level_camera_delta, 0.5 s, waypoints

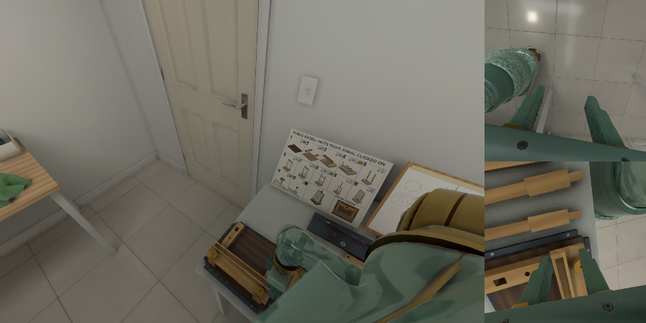R 98 662 179, -12 98 -17, -55 -21 -81, 36. L -515 396 -47, 1 100 -1, -71 1 70, 54. Base. Head -35 42. Camera 764, 0 67 74, 100 0 0

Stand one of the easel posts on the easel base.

R528509502500416530500 L500500500 B500500500
